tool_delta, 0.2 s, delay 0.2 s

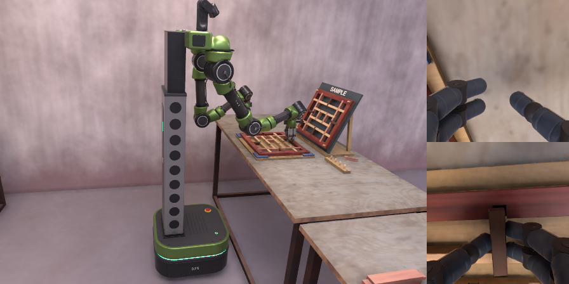R 523 639 1875, 3 100 6, 25 5 -97, 9, tips 0 -13 145, 12 14 146, -12 12 146. L 271 602 2122, 13 99 6, 6 -7 100, 23, tips 0 21 145, 12 -20 147, -12 -19 146. Base. Camera 677, 2 34 94, 100 -5 0

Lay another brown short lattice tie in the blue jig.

R497500509501498500491t500512495i500489496m500488495 L500500500500500500500t500500500i500501500m500500500 B500500500
